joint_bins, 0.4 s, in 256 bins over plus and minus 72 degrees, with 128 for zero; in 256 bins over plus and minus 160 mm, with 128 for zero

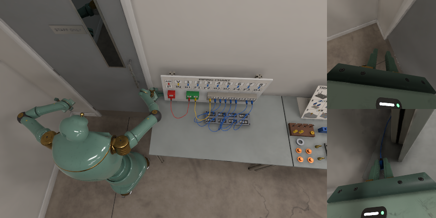R joints 77 39 -93 73 61 -98 -41, 621 -414 26, 36 -64 -67, -87 -49 0, 13. L joints 89 66 -88 136 106 -132 -10, 407 340 148, 30 41 -86, 81 -59 1, 23. Torso joints 321. Base. Camera -167 -622 1520, 39 11 -91, 9 -99 -8

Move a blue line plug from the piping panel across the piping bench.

127 139 128 164 131 113 138 0 128 128 128 128 128 128 128 53 128 128 128 128
